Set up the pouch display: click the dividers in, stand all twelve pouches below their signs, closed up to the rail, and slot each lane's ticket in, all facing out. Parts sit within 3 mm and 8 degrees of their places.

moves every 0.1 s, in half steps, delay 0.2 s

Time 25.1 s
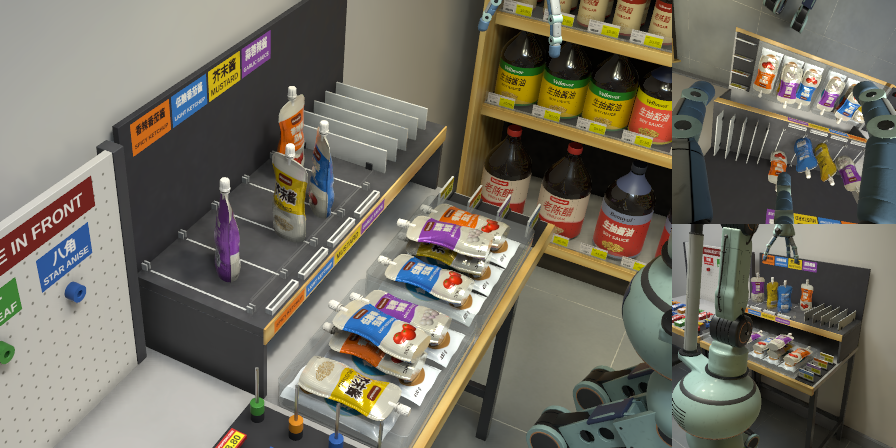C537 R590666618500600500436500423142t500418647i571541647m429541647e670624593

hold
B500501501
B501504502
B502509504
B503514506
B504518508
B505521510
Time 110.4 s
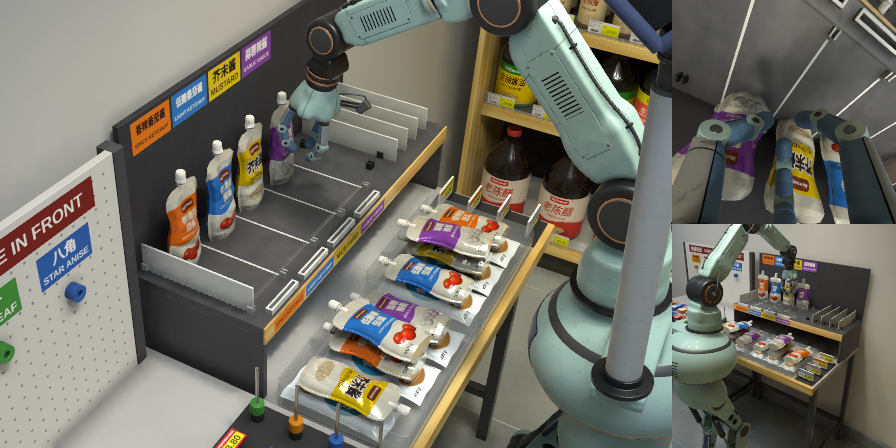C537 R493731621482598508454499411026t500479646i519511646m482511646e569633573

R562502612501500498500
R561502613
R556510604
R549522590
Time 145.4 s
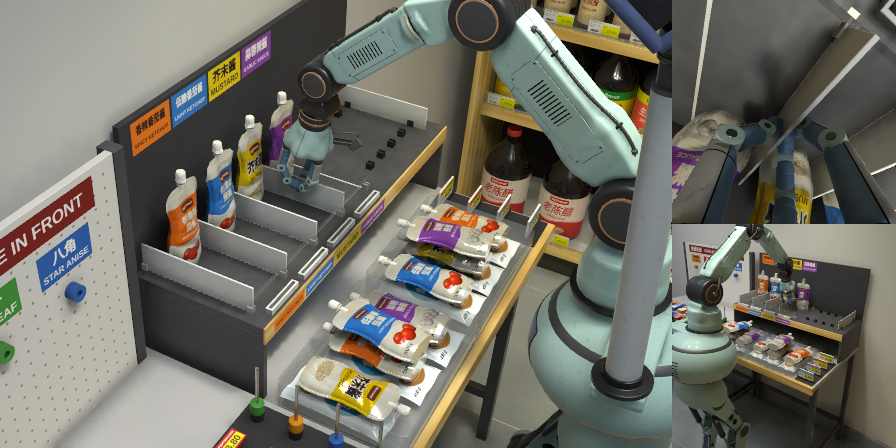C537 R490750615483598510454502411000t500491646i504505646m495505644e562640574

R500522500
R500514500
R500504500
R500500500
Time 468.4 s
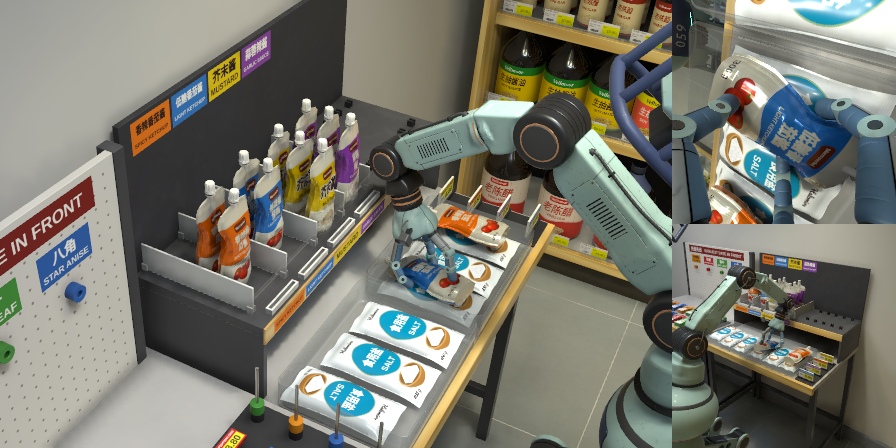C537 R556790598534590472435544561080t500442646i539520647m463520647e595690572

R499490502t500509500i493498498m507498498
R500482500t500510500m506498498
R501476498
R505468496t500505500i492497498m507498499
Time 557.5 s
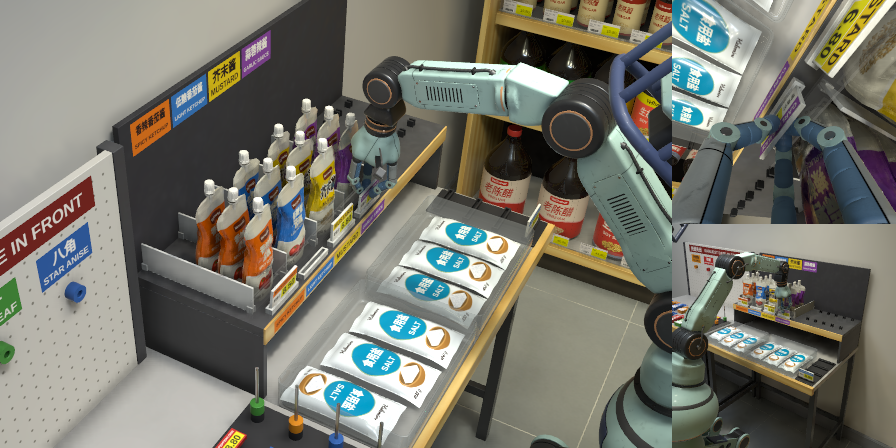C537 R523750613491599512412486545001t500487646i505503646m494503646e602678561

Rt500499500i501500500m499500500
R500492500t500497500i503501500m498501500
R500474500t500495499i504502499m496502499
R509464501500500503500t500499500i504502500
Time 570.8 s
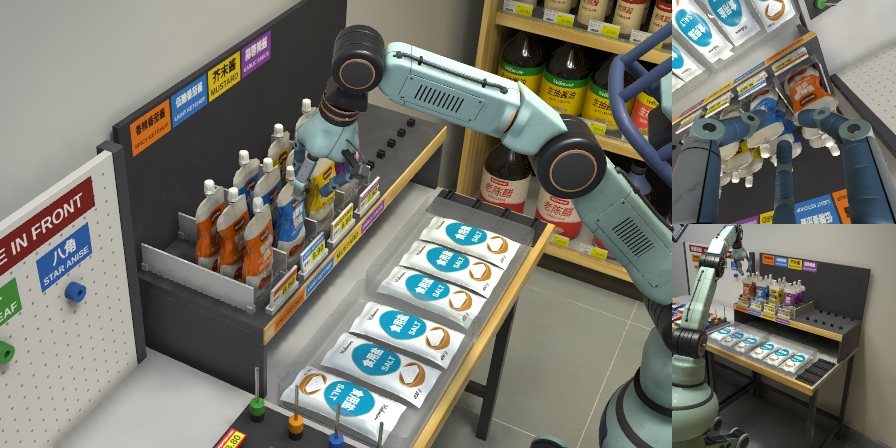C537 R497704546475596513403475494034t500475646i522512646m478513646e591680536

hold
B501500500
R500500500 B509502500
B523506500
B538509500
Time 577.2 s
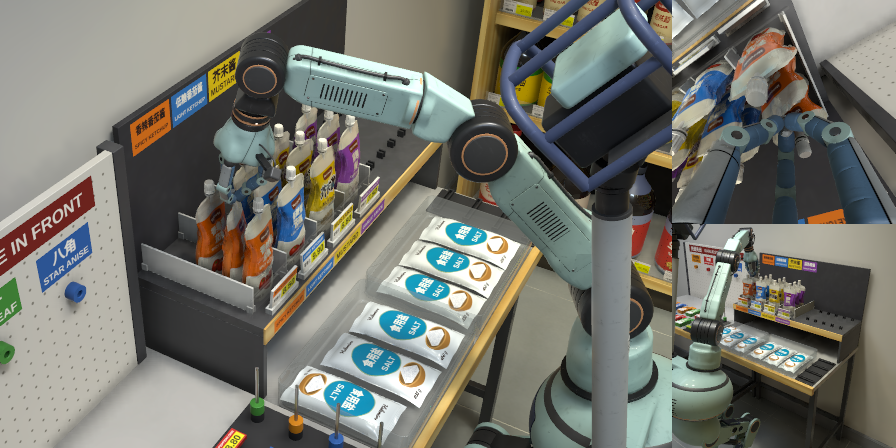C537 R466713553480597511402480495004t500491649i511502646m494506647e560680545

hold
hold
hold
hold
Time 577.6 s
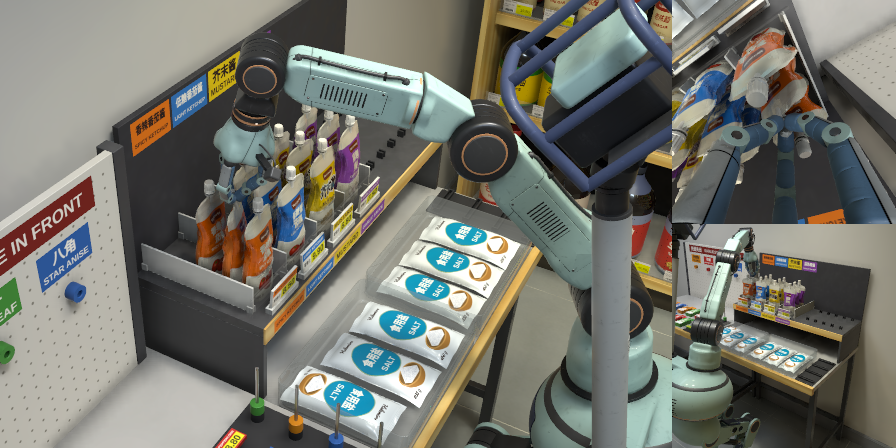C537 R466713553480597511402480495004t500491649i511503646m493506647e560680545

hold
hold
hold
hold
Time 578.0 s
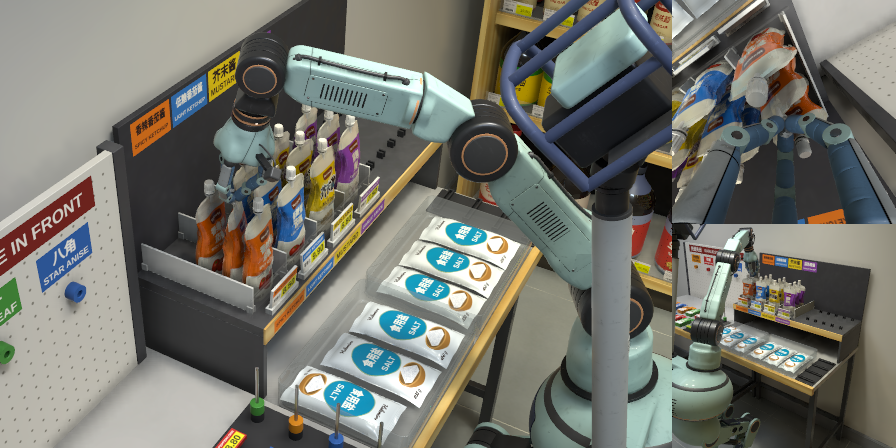C537 R466713553480597511402480495003t500492648i510504646m492507648e560680545

hold
hold
hold
hold
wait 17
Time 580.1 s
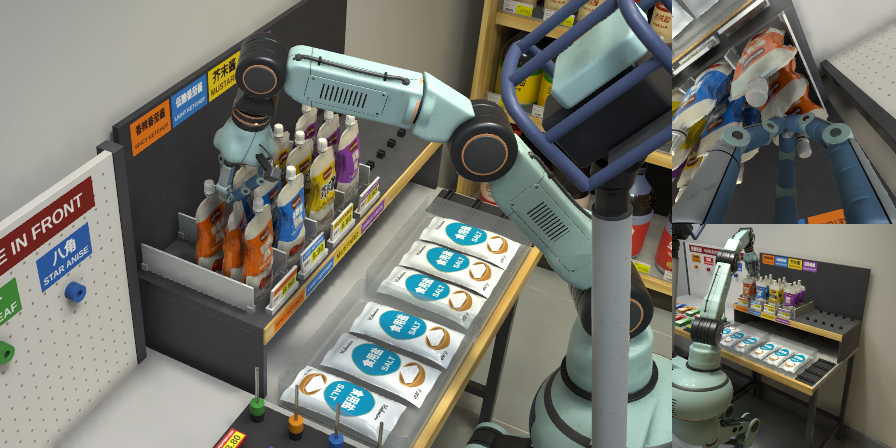C537 R466713553480597511402480495003t500493648i510504646m493508648e560680545

hold
hold
hold
hold
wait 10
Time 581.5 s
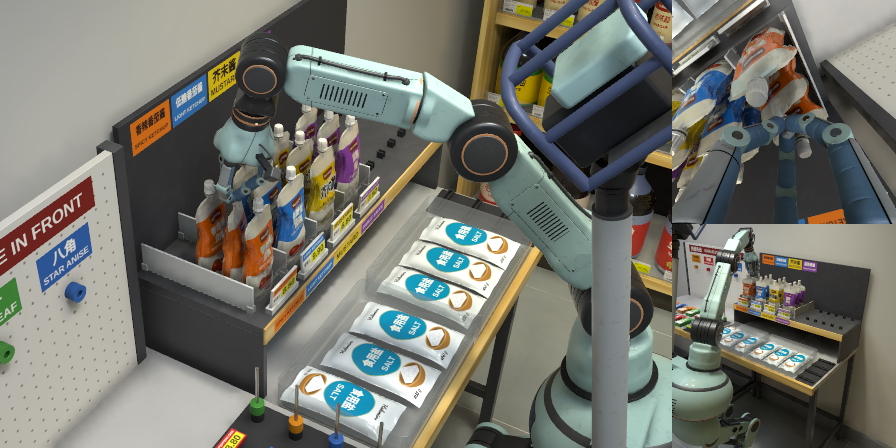C537 R466713553480597511402480495003t500493648i510504646m493508648e560680545

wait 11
R502500501497506500500
R502500501496514502500
R500498500496520502500
R498498499496524502500
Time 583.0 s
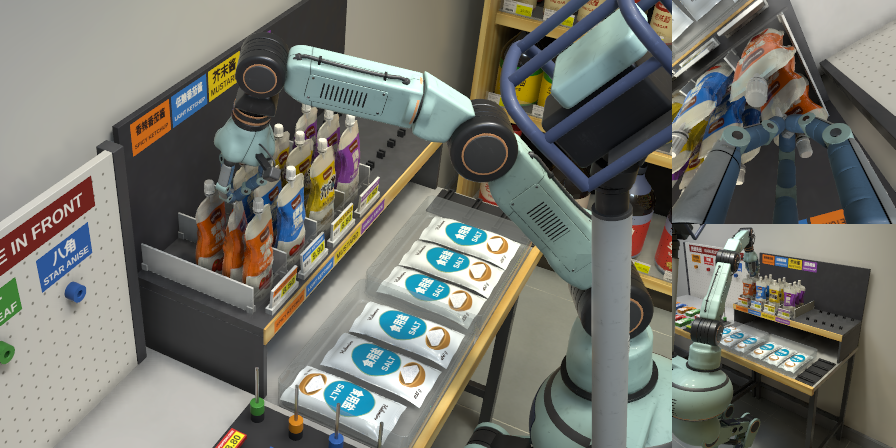C537 R466713553480597510402480498003t500493648i510504646m493508648e560680545

R500498500493526503500
R502498501493526503500
R502498501496526502500
R498500499496526502500
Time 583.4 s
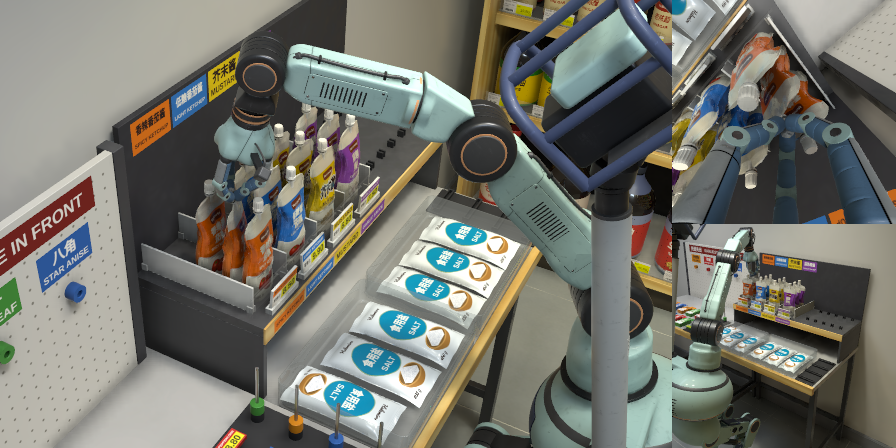C537 R466713553480597510404478516003t500492648i510504646m493508648e560680545

R498498499495526504500
R500498500495524504500
R502498501496520502500
R500500500497514500500
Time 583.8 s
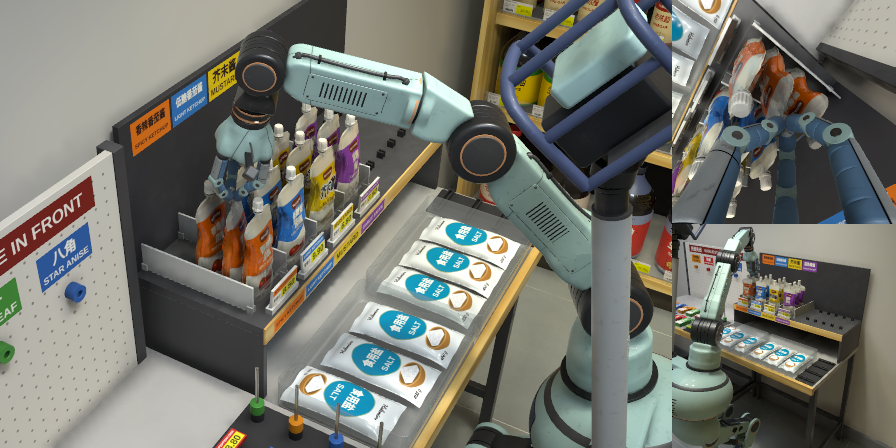C537 R466713553480597510409478536003t500492648i510504646m494508648e560680545

R500500500
hold
hold
hold
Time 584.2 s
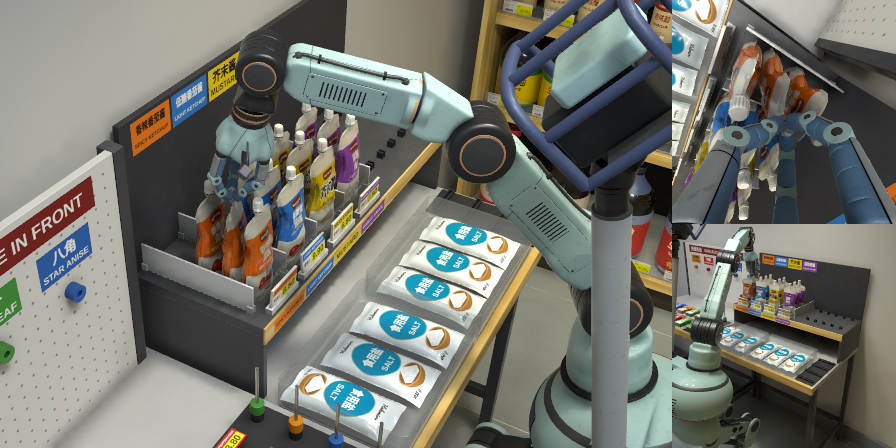C537 R466713553480598510413478543004t500492648i512504646m494508648e560680545

hold
hold
hold
hold
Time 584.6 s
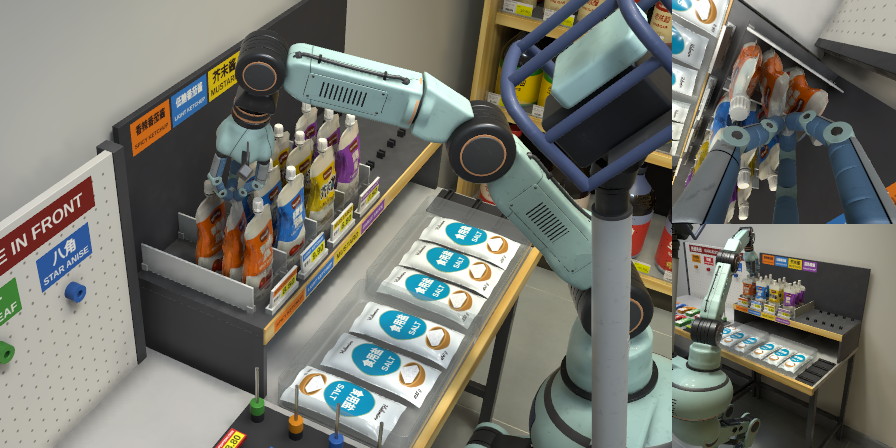C537 R466712553480598510413478543004t500491648i512503646m495508647e560680545

hold
hold
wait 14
R500494500
R500488500500502500500t500509495i491500498m505494496
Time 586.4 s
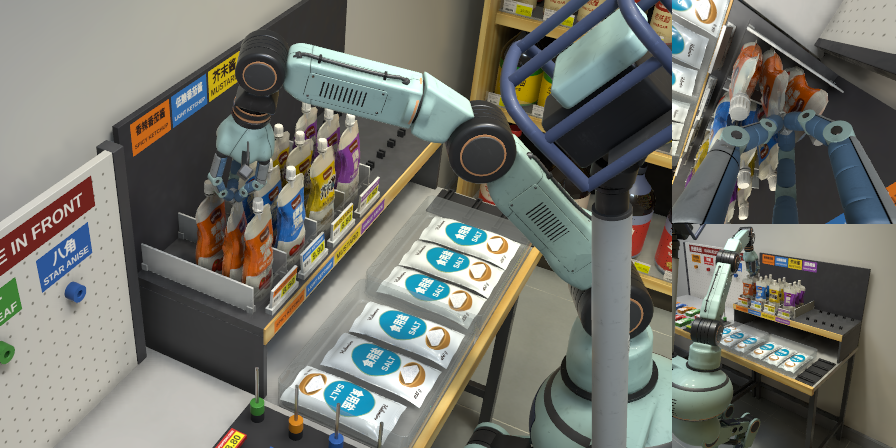C537 R466712553480597510413478543004t500490649i512502645m495506647e560680545

R500486500499504502500t500502497i496503500m499497498
R500486500499506502500t500497497i499504500m495500499
R502490501498516503500t500487498i508509501m486505500
R503494500495528504500t500485498i510509500m485506499
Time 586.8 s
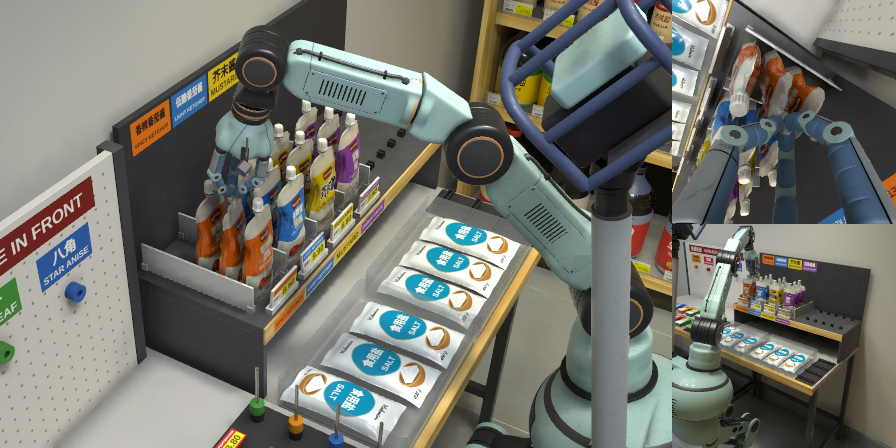C537 R466710553480597510414477545004t500490648i511503646m494506647e559681544

R503496500494536505500t500490500i508505500m490505500
R503496500493540507500t500498500i503502500m496502500
R503496500491542506500t500501501
R501498498491542506500
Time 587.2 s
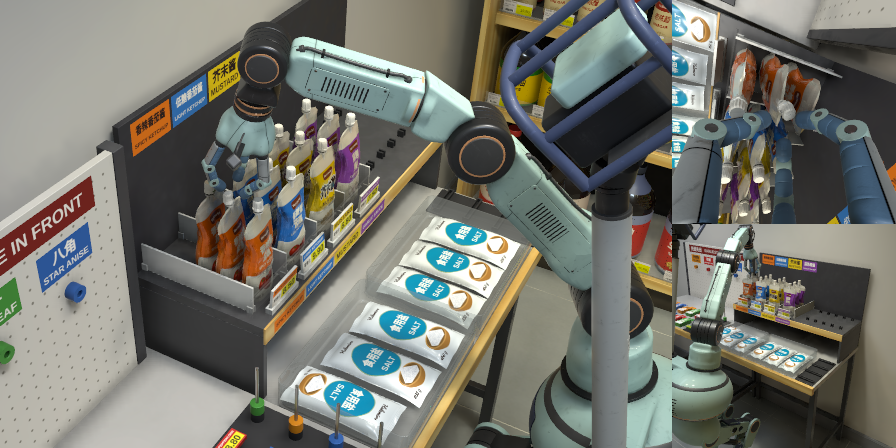C537 R466709553479597511426477564030t500476646i519511646m480511646e560680544

R500498500493542507500m501500500
R501496498493542507500
R503496500493538507500
R501498498494532505500
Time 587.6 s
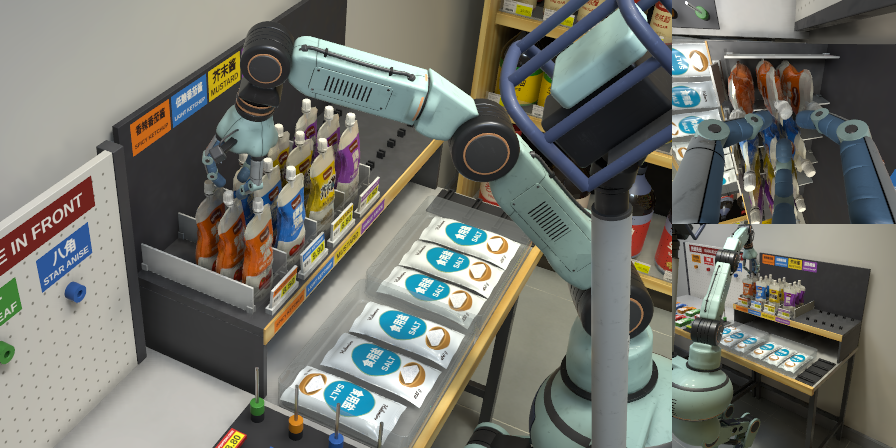C537 R467708553478597512451479585029t500478647i520511646m481511646e561679544

R501498498495524504500
R500498500496516502500
R500498500499508502500
R500500500
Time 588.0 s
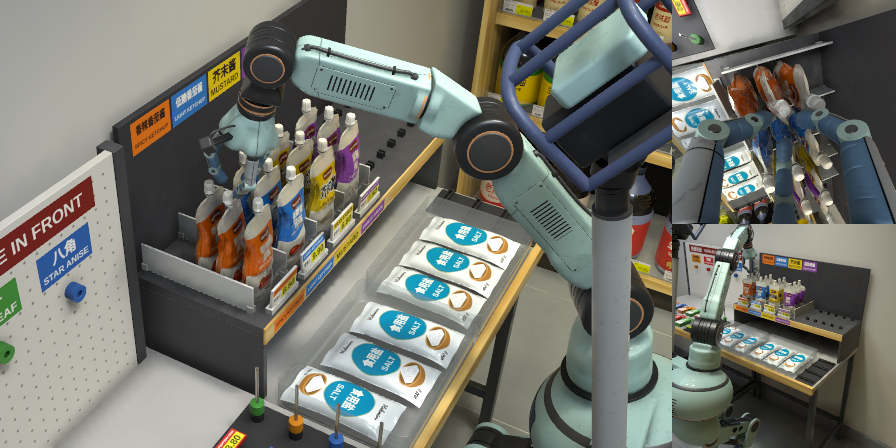C537 R467708553477597512472482594029t500478647i520511646m481511646e562678544

hold
hold
hold
R499500502496492502500t500499500m499500500
R500502503494480505500
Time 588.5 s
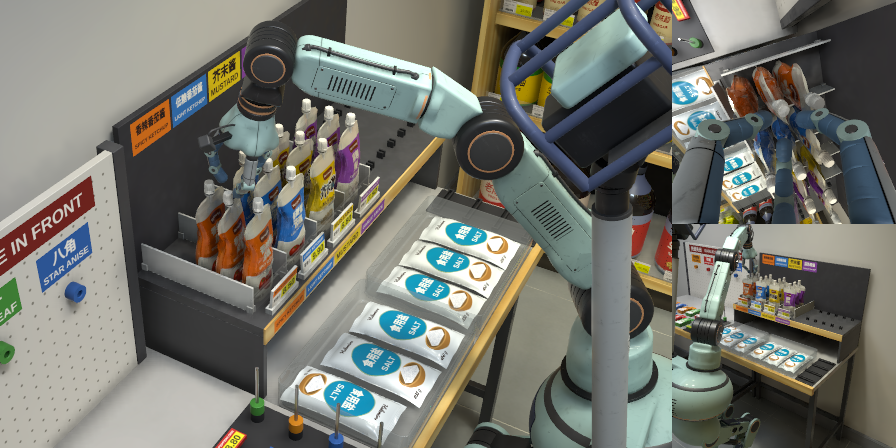C537 R467708553477597512474482595029t500478647i520511646m481511646e562678544

R501502506491468506500
R499500504489460509500
R498502506487456511500
R500502507486456509500
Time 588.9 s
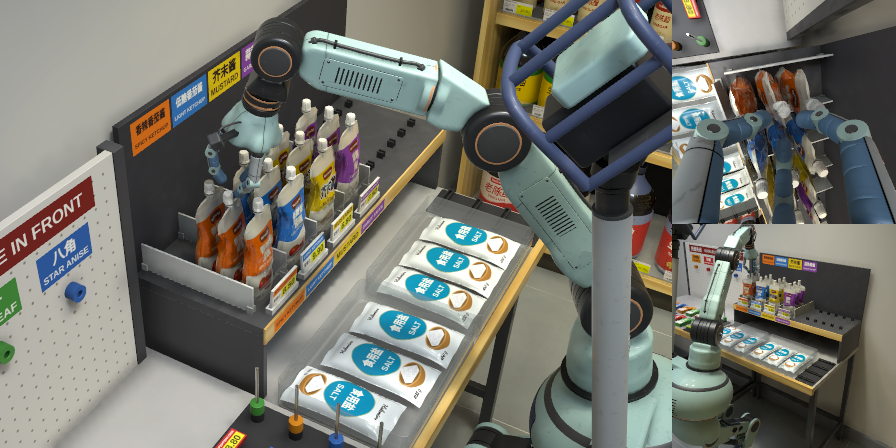C537 R467708553472596503458485590030t500477647i520511646m480511646e565676546

R498504506486456509500
R496504505487456511500
R498502506487454511500
R498502506487456508500
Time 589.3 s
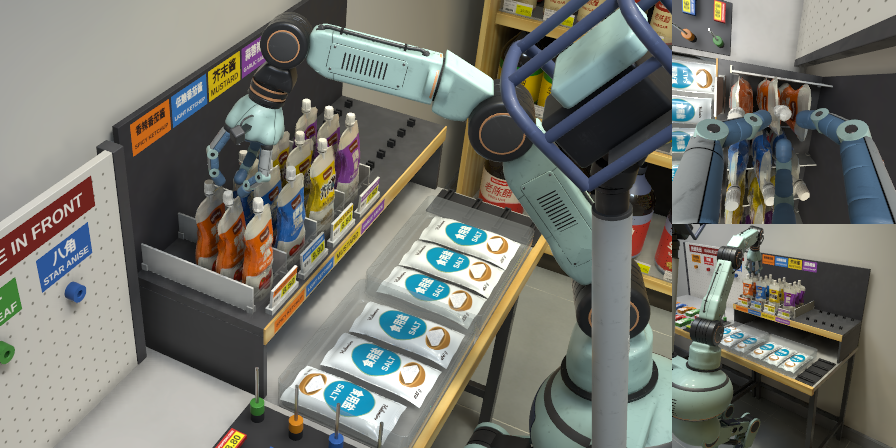C537 R466709554468593483432489572030t500477647i519511646m480511646e568674551

R495504506487458508500
R496506505489462509500
R499504504493472507500
R500500503495480504500
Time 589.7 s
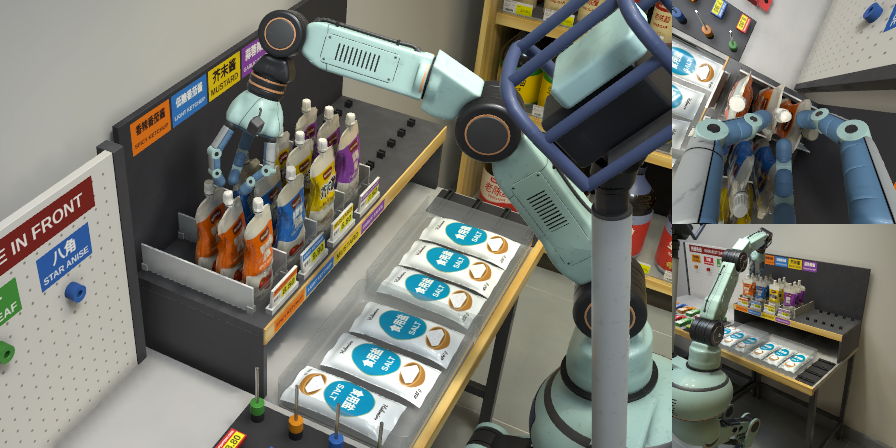C537 R465709554470589465413490548030t500477647i519511646m480511646e565677555

hold
hold
hold
hold
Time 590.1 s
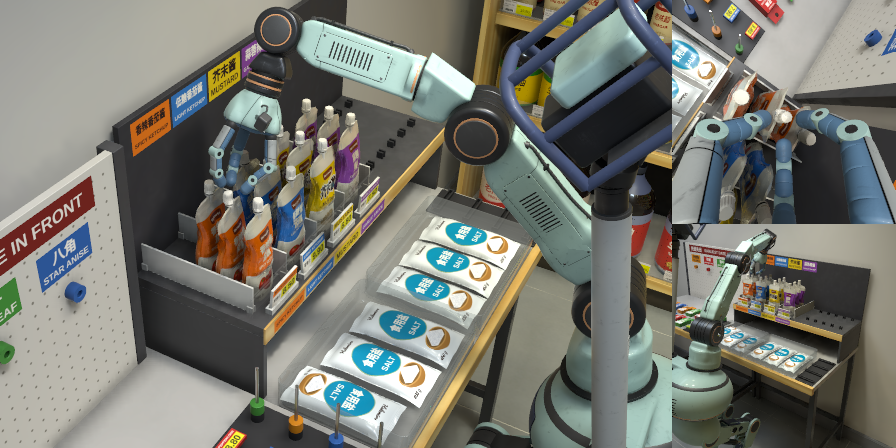C537 R465709555472587458408489538030t500477647i519512646m480511646e562681558

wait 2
R497510498
R495520494499498502500
R495526494
R497524498
R498524499
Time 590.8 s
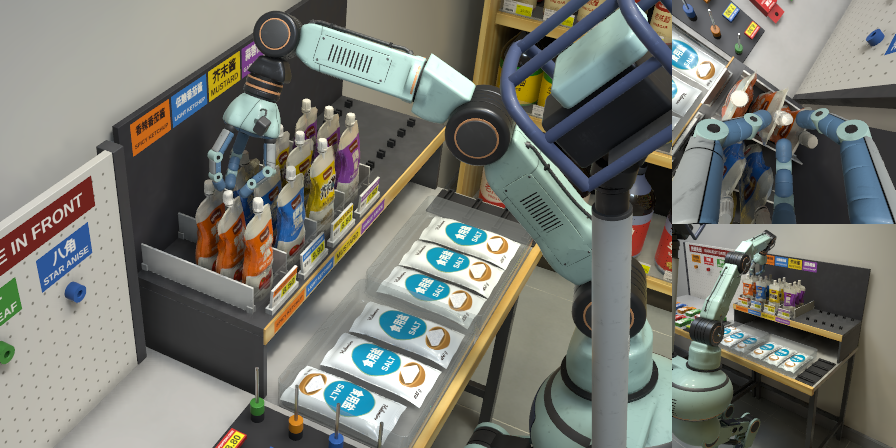C537 R465711554472586458408489537030t500477647i519512646m480511646e562680558

R498524499
R500526497
R498526496
R497524498
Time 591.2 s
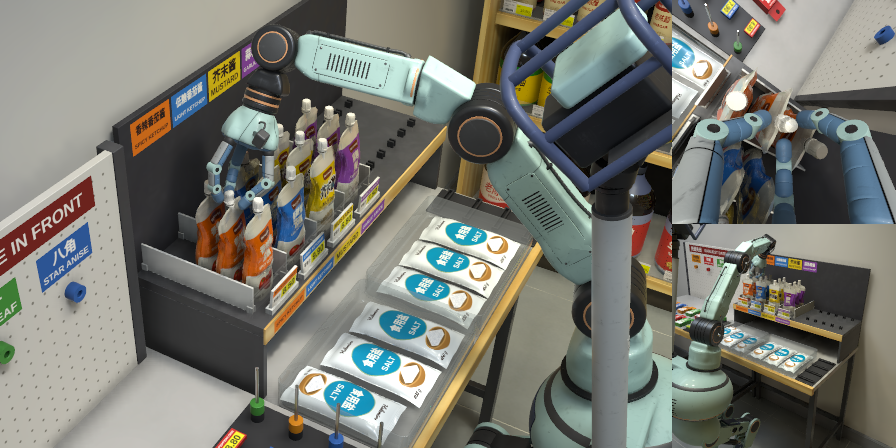C537 R464717553472586458408488537030t500477647i519512646m480511646e564679557

R498520499
R500512500
R500504500
hold
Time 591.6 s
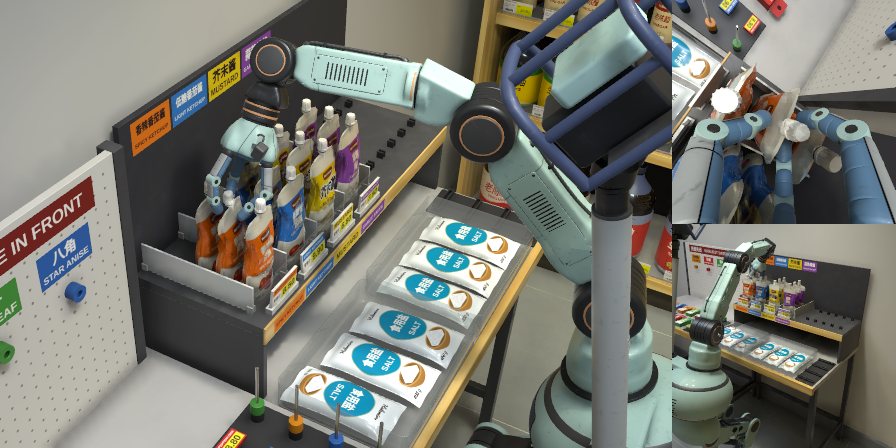C537 R464722553472586457408489537030t500477647i519512646m480511646e564679557

Rt500505500i496498500m504498500
hold
R501500498t500505500i496498500
Rt500506500i496497500m504498500
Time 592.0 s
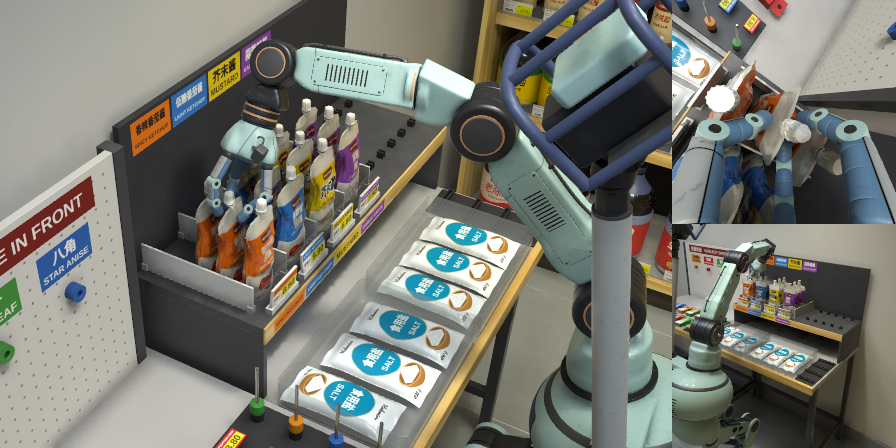C537 R464722553472586458408488537026t500479647i518511646m482511646e564679557

Rt500506500i496497500m504498500
Rt500506499i496497500m504497500
Rt500507499i495497500m504497500
Rt500507499i495497500m505496500
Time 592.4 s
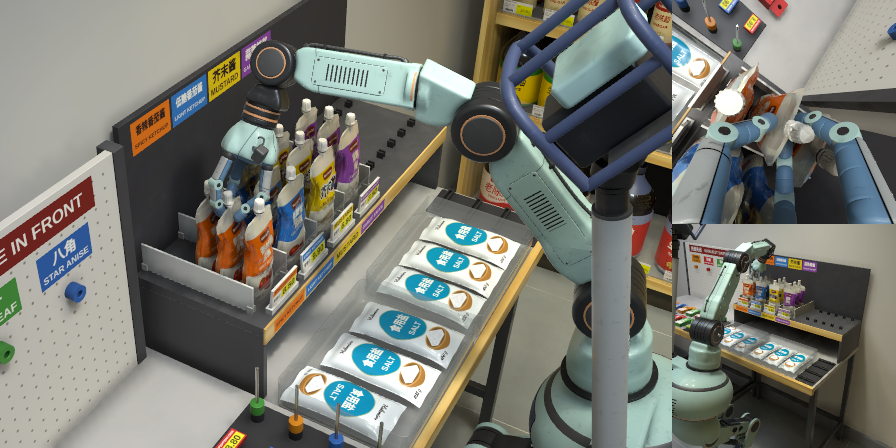C537 R464722553472586458408488537017t500484648i514508647m485509647e564679557

Rt500507499i495497499m506496499
Rt500508499i494496499m507495499
Rt500503499i493496499m507495499
Rt500502498m503498498
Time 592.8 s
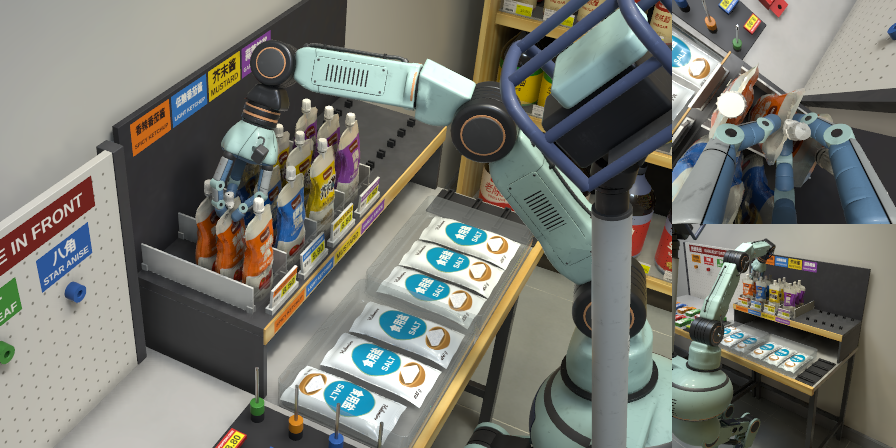C537 R464722553472586458408488537011t500488648i511507648m487508648e564679557

Rt500507497i494496497m507495496
Rt500512495i491494494m511493494
Rt500514495i489494493m513492493
hold
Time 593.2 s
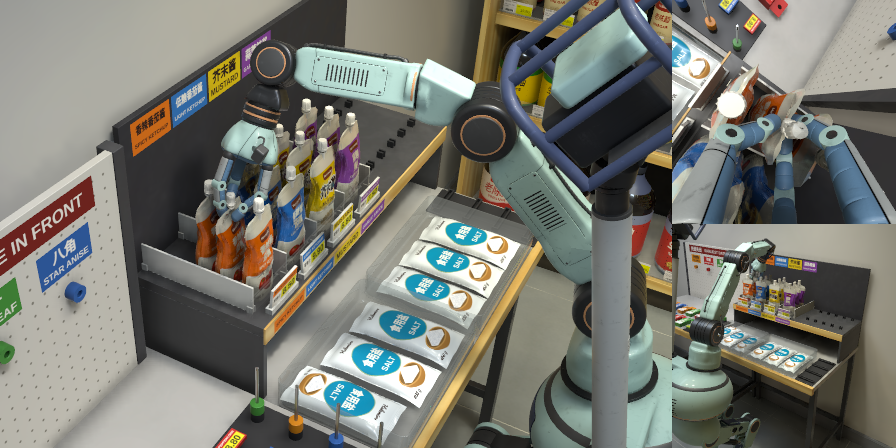C537 R464722553472586458408488537008t500488648i509505648m489507648e564679557

R502500501t500511495
R503500500
hold
hold
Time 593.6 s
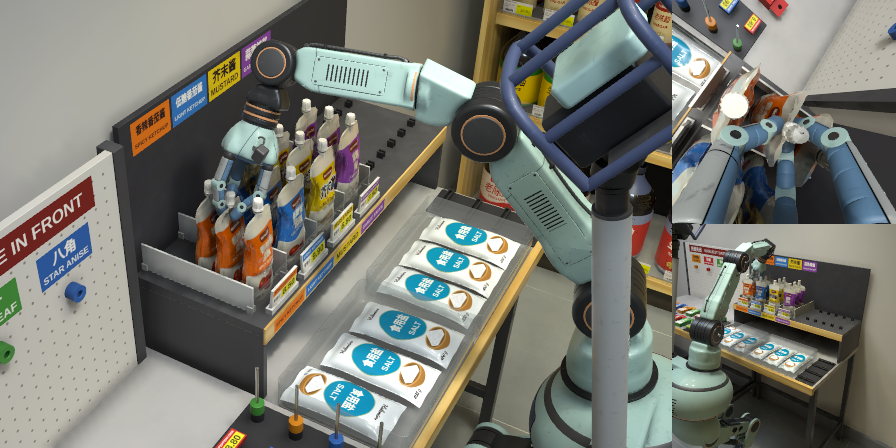C537 R464722553472586458408489537003t500491648i507508648m494507647e564678557

R500500500
hold
hold
hold
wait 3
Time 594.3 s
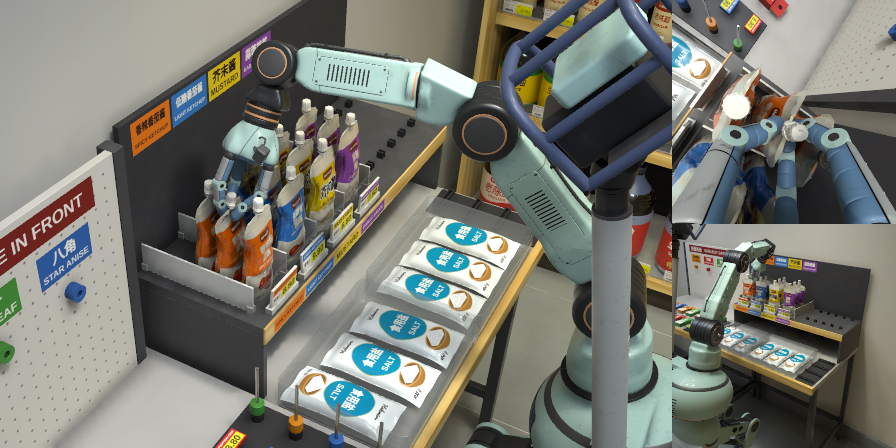C537 R464722553472586458408488537003t500491648i505509647m494507646e565678557

hold
hold
hold
hold
hold
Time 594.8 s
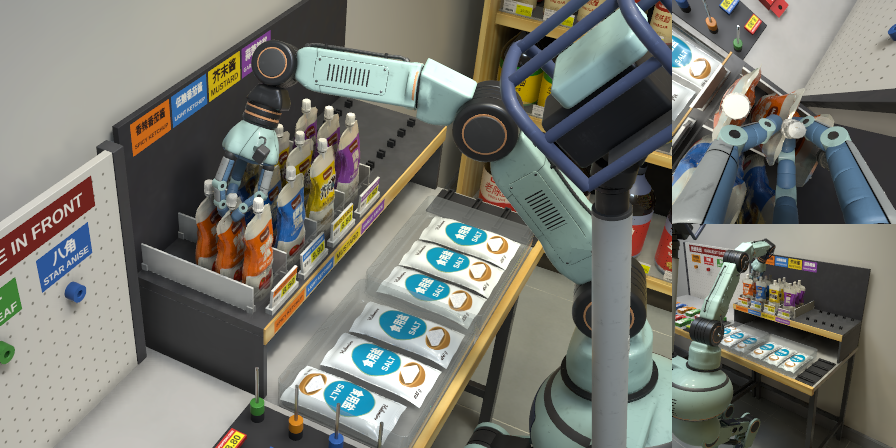C537 R464722553472586458408488537002t500490649i507507647m496506645e565678557

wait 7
R500498500
R500496500
R500492500
R503490500
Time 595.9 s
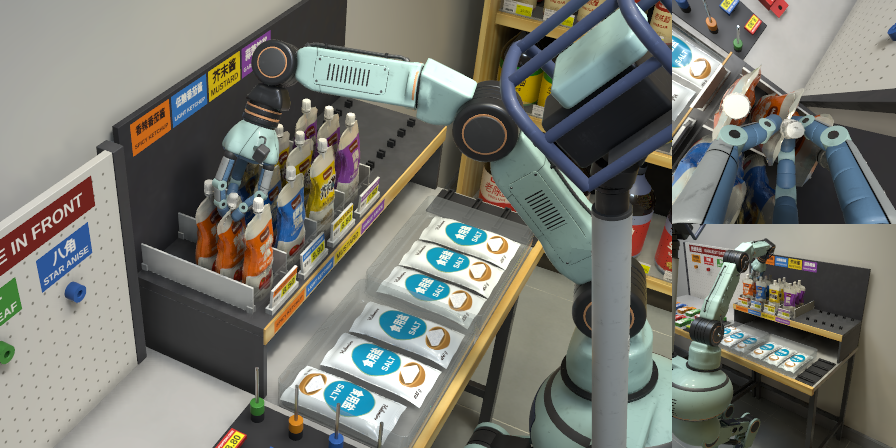C537 R464722553472586458408488537002t500489649i508506647m497505645e565678557

R504490501500504500500
R504490501500508500500
R504492501500510500500
R503494502500512500500
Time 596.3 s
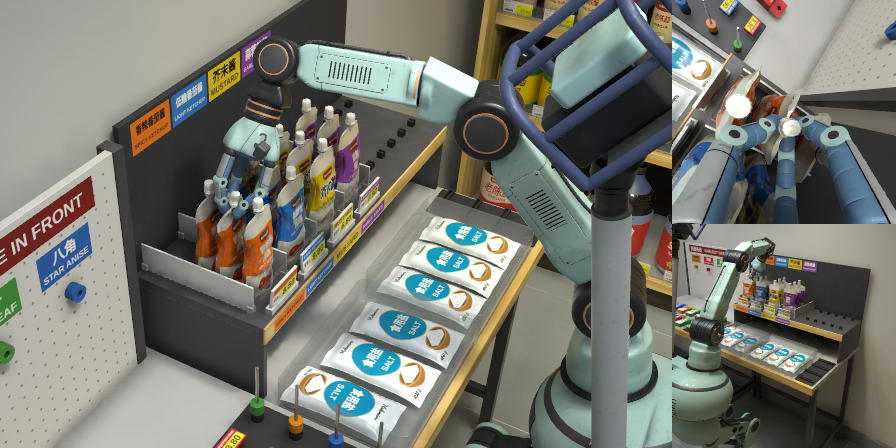C537 R465721553471586458409489539002t500489649i507506647m497505645e565678557

R503494502500514500500
R506492502502514501500
R504496501502510501500
R502496501500506500500
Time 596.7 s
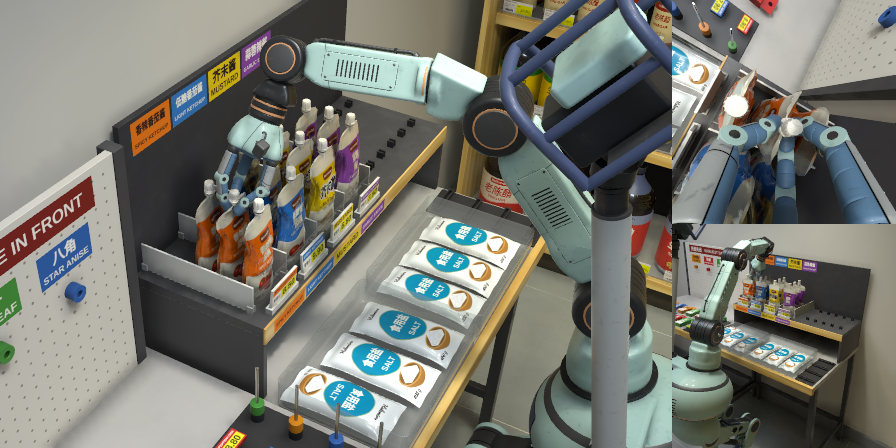C537 R465719553468586461413489547002t500490649i506506647m495505646e568675556

hold
hold
hold
hold
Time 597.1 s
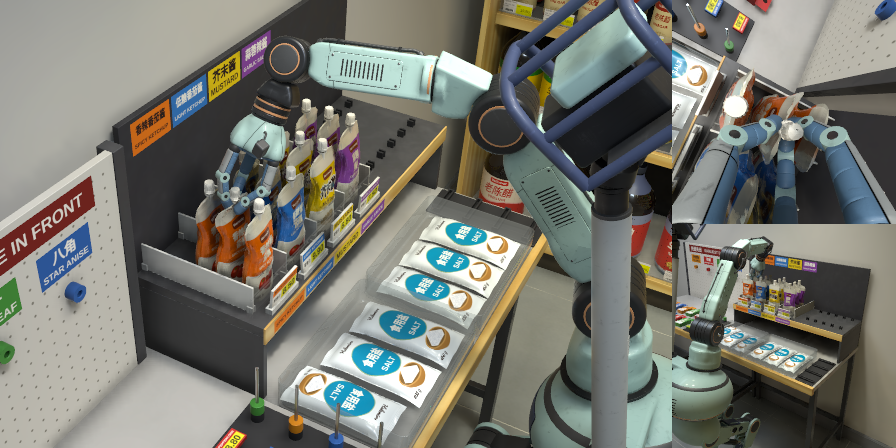C537 R466719554466586463415488551002t500490649i507506647m495506646e570673555

hold
hold
hold
hold
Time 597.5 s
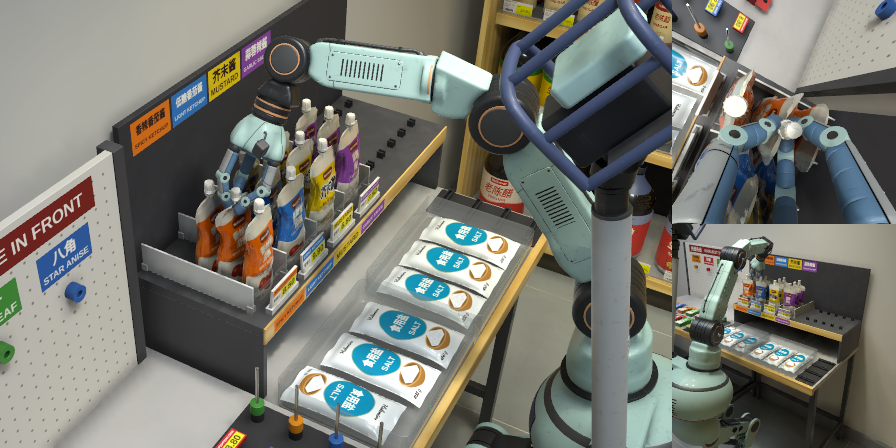C537 R466719554466586463415488551001t500489649i506505646m494505646e570673555

hold
hold
hold
hold
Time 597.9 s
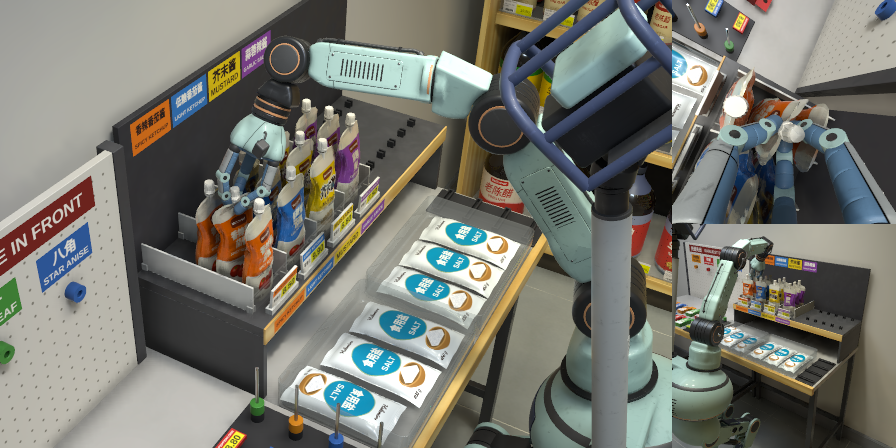C537 R466719554466586463415488551002t500490648i503507646m492505647e570673555

hold
hold
hold
hold
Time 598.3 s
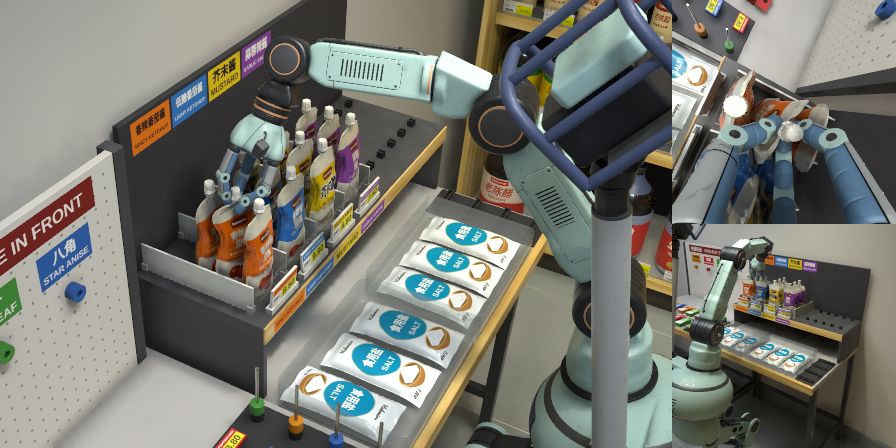C537 R466719554466586463415488551002t500490649i502506645m491504647e570673555

hold
hold
hold
hold
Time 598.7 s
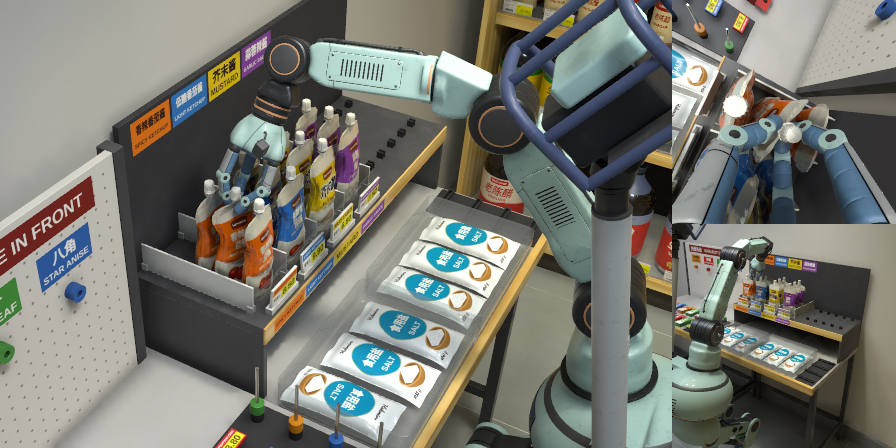C537 R466719554466586463415488551002t500490649i501506644m490503647e570673555

hold
hold
hold
hold
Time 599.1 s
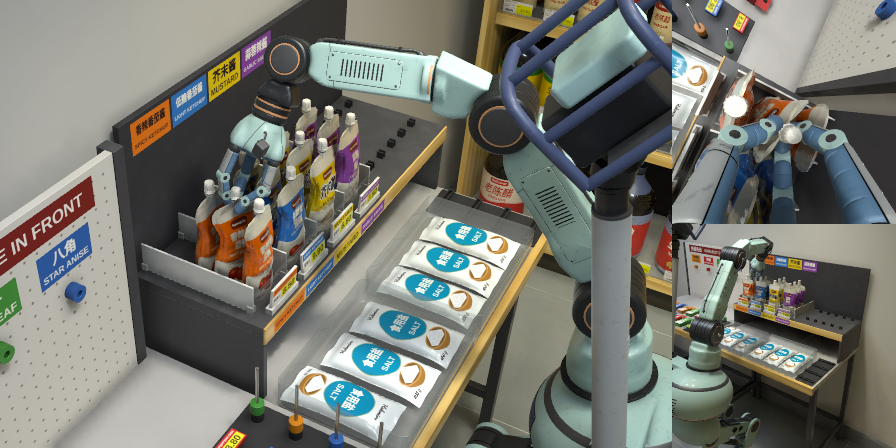C537 R466719554466586463415488551002t500490648i501507645m490504647e570673555

hold
hold
hold
hold
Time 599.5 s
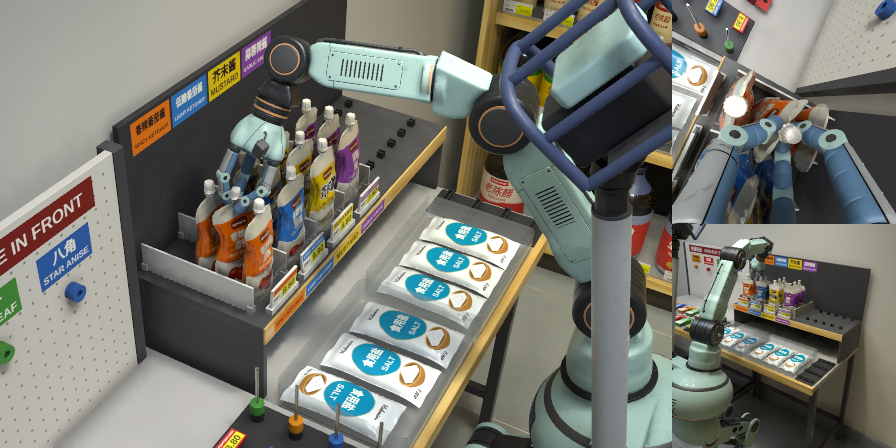C537 R466719554466586463415488551002t500490648i501507645m490504647e570673555

hold
hold
hold
hold
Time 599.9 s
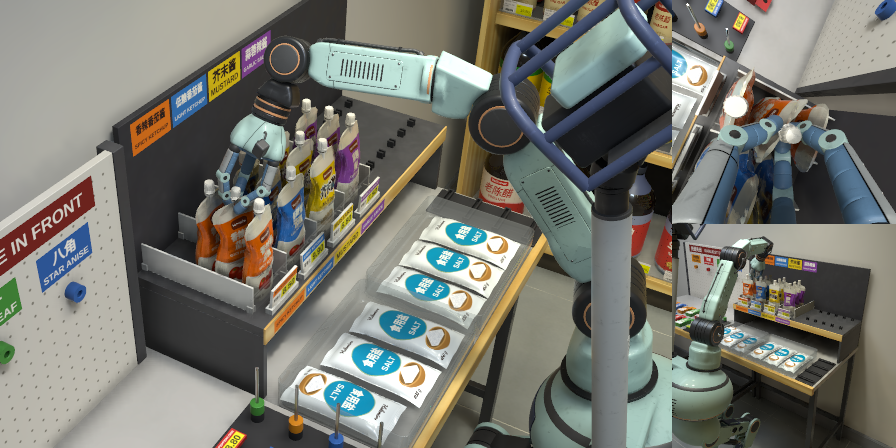C537 R466719554466586463415488551002t500490648i501507645m490504647e570673555

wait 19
R500498500500498500500
R500498500500496500500
R500500500500492500500
R500498500500488500500
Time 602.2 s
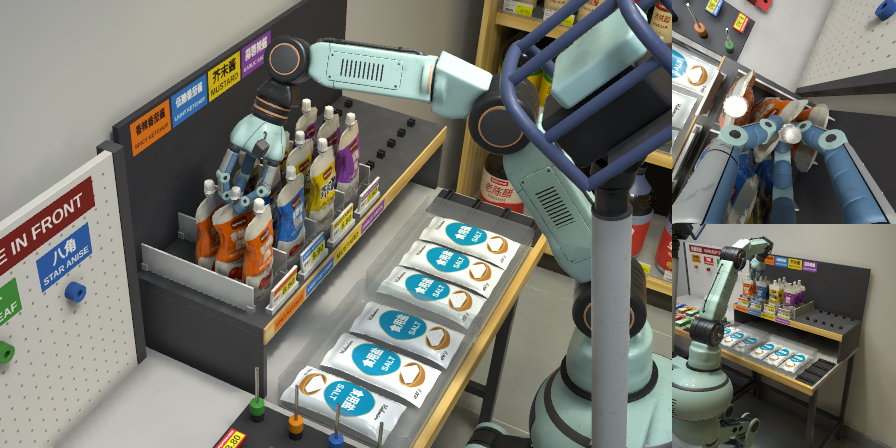C537 R466719553466586463414488550002t500490648i501507645m490504648e570674555

R499498502500484500500
R499498502500484500500
R499500502500486500500
R500498500500488500500
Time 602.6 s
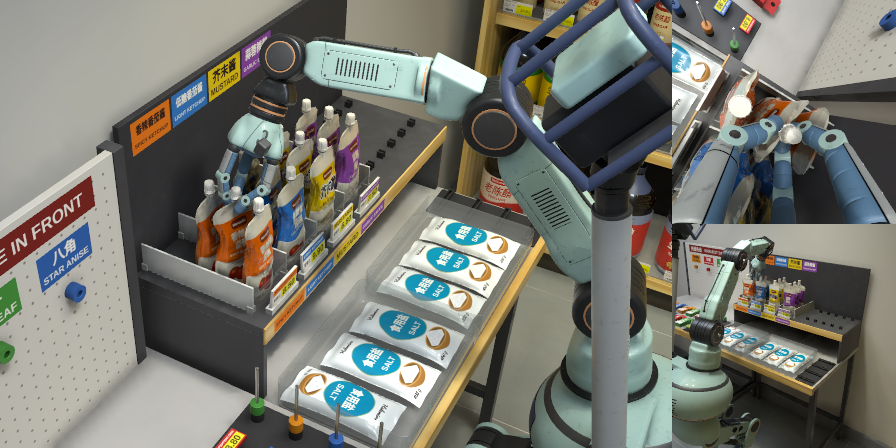C537 R466719553470586460410488543002t500490648i501507645m490504648e567676556

R500498500500490500500
R500498500500494500500
hold
hold
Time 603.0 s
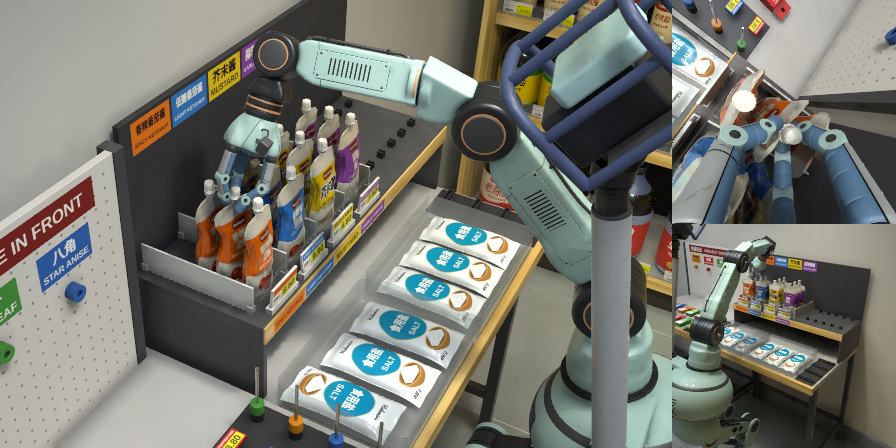C537 R465719553474587457407488534002t500490648i501507645m490504648e564678557

hold
hold
hold
hold
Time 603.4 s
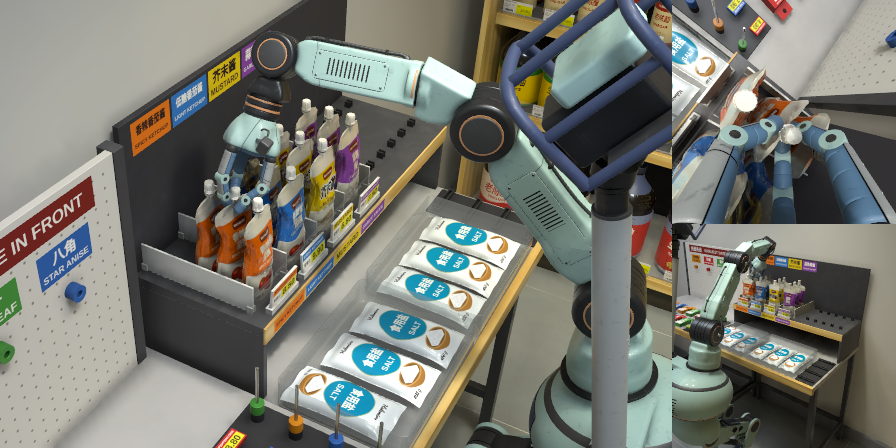C537 R465719553474587457406488533002t500490648i501507645m490504648e564679557

hold
hold
hold
hold
